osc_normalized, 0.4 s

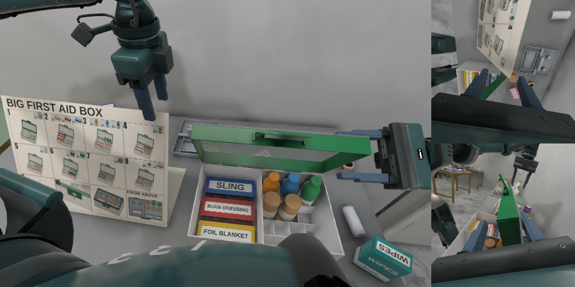R 410 -101 264, -27 96 -6, 84 27 48, 62. L 381 263 301, 0 1 -100, 99 17 0, 58. Base. Head 21 47. Camera 104 28 554, 64 24 -73, 36 -93 0

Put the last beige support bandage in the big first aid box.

[-0.245, -0.089, -0.176, -0.012, -0.467, 0.202, -0.14, 0.000, 0.000, 0.000, 0.000, 0.000, 0.000, -0.05, 0.000, 0.000, 0.000, 0.000, 0.000]
